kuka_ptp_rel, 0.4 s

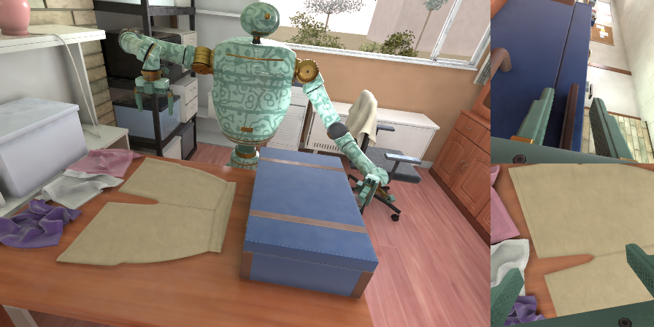R joints 136 72 -123 120 -111 109 -171, 381 -352 332, 0 1 -100, 0 100 1, 110. L joints 20 37 5 53 -67 70 -34, 560 448 147, 84 -55 0, 1 0 100, 39. Torso joints 371. Base. Camera 1313 52 709, -85 -3 -52, -9 99 9

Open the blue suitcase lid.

R: PTP_REL {A1 4.83, A2 -0.17, A3 -5.76, A4 -1.05, A5 2.00, A6 -2.04, A7 -1.21}
L: PTP_REL {A1 0.26, A2 -0.13, A3 -0.15, A4 0.11, A5 -0.11, A6 -0.33, A7 0.27}
SET_torso({t1 -0.9})
